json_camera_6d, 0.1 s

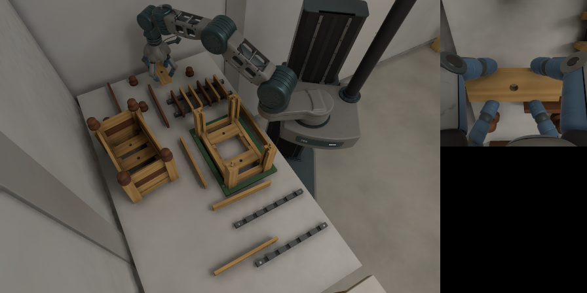R -261 -334 1255, -2 51 86, -33 81 -49, 68, tips 0 -43 156, 44 0 157, 0 44 157, -45 0 157. Base. Camera 979, 1 -51 -86
{"arm": {"position": [-0.261, -0.334, 1.255], "rotation": [0.943, 0.294, -0.157, -0.333, 0.808, -0.485], "gripper": 0.068, "thumb": [0.000, -0.043, 0.156], "index": [0.044, 0.000, 0.157], "middle": [0.000, 0.044, 0.157], "ring": [-0.045, 0.000, 0.157]}, "base": [0.000, 0.000, 0.000]}

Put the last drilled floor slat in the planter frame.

{"arm": {"position": [-0.235, -0.328, 1.201], "rotation": [0.892, 0.393, -0.225, -0.453, 0.766, -0.457], "gripper": 0.053, "thumb": [0.000, -0.018, 0.148], "index": [0.006, 0.000, 0.141], "middle": [0.000, 0.005, 0.140], "ring": [-0.006, 0.000, 0.140]}, "base": [0.000, 0.000, 0.000]}
